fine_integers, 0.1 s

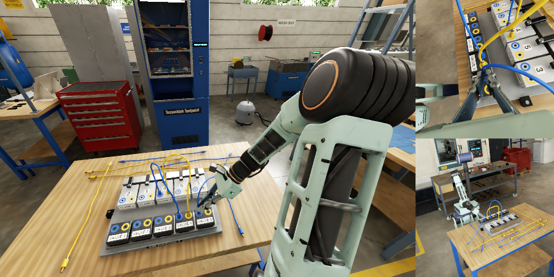R 378 64 105, 1 64 -77, 100 -2 0, 9. Base. Head -12 33. Camera 7 117 670, 82 -17 -55, -20 -98 0
37759,6416,10539,-18374,-18099,-6658,853,0,0,0,-2019,5840

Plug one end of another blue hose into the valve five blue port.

37773,6508,10386,-18383,-18112,-6662,0,-2,5,1,-2019,5840
